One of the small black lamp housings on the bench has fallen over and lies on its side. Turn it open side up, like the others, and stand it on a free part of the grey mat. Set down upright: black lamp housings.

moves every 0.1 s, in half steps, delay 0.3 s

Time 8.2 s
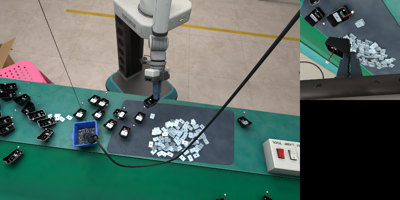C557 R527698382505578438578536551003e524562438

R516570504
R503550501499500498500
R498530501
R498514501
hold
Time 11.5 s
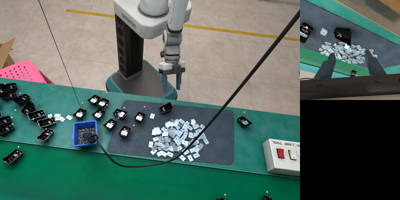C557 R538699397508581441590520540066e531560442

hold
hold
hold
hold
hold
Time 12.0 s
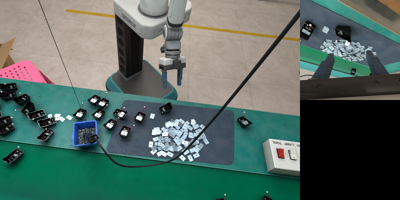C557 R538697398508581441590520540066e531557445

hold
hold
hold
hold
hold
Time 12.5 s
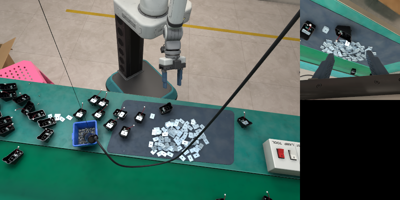C557 R538697398508581441590520540066e531557445

done
